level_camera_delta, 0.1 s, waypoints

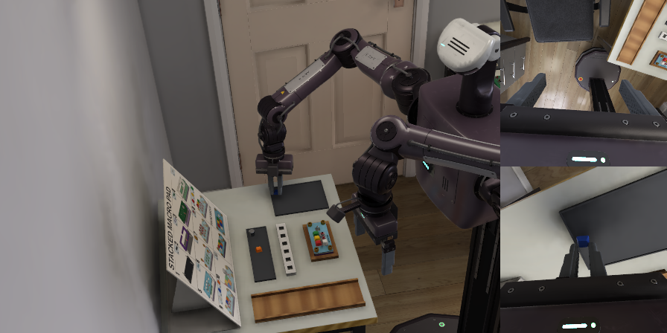R -57 1492 1631, -2 99 -17, 99 0 -15, 14. L 154 1090 992, 0 100 0, -33 0 94, 110. Base. Camera 1532, -6 65 76, 100 9 0

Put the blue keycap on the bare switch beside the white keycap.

R513474478499499501499 L500500500500500500500 B500500500
